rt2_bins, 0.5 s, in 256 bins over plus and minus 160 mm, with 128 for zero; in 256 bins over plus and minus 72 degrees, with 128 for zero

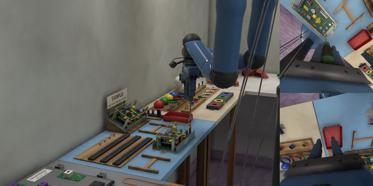R 422 -230 125, 0 0 -100, -10 100 0, 32. L 319 -17 202, -1 0 -100, 62 -79 -1, 31. Base. Camera -392 1637 650, 49 -84 -24, -86 -50 -1

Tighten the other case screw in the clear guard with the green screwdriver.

0 128 128 128 128 128 128 167 127 129 129 127 128 43 255 128 128 128
